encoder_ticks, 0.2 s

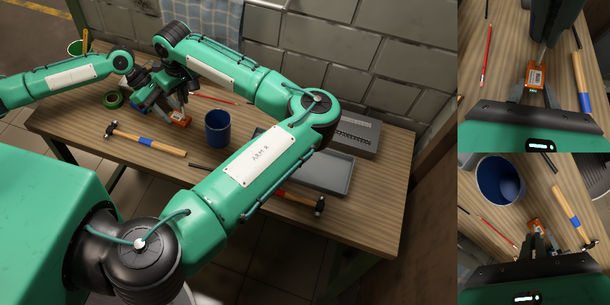R joints 85 29 -90 100 85 -89 -168, 567 -81 106, -1 0 -100, -86 51 1, 7. L joints 53 24 -64 89 87 -67 -49, 575 -35 17, -12 -66 -74, -98 18 0, 39. Torso joints 600. Base. Camera -38 -409 911, 51 16 -85, 31 -95 1
3015,2377,1025,3191,3020,1040,141,7,2646,2320,1322,3063,3035,1280,1486,39,600,0,0,2048

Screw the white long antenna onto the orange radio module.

3009,2377,1031,3188,3017,1037,269,0,2645,2321,1323,3064,3035,1282,1481,29,600,0,0,2048
